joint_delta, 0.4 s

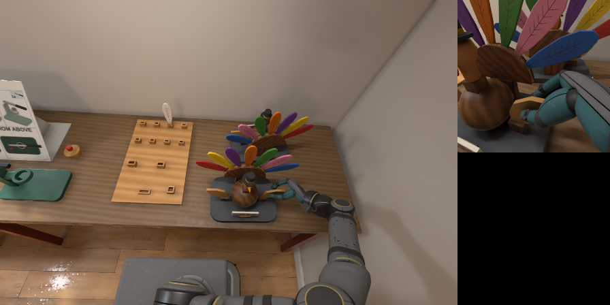R joints 95 63 50 86 13 63 -51, 384 -253 87, -3 75 -66, 100 2 -1, 4, tips 13 29 104, 17 46 105, 3 46 105. Torso joints 576. Base. Camera 108 -62 770, 53 -5 -85, 1 -100 6

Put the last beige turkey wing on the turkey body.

R501499500502500499500501t500499500i500501500m500501500 B500500500
